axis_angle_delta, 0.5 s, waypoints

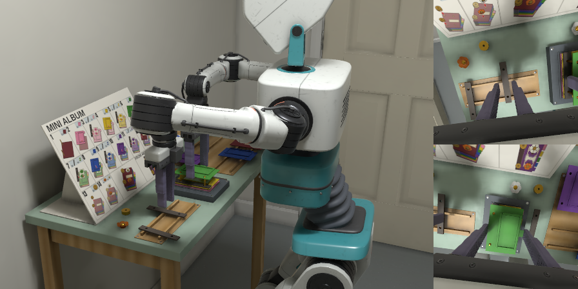R 358 -22 58, 0 -1 -100, -8 -100 0, 87. L 379 169 39, 0 0 -100, -12 -99 0, 30. Base. Camera -188 1409 728, 30 -88 -36, -95 -32 0

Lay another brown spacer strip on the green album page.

right position: 0.0 0.0 -1.7; gripper: 8.3
left position: 0.0 0.0 -1.7
base: 0.0 0.0 0.0
